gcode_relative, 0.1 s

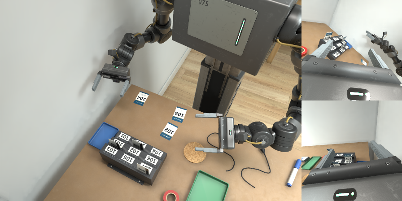R 422 -286 246, 93 37 -7, 37 -93 3, 110. L 364 103 226, 51 -86 -7, -79 -50 36, 110. Base. Camera 783 219 964, -47 -37 -80, -59 80 -3

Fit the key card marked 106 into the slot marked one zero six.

T1 G91 G1 X0.1 Y0.0 Z-3.7
T2 G91 G1 X0.1 Y0.1 Z-3.2
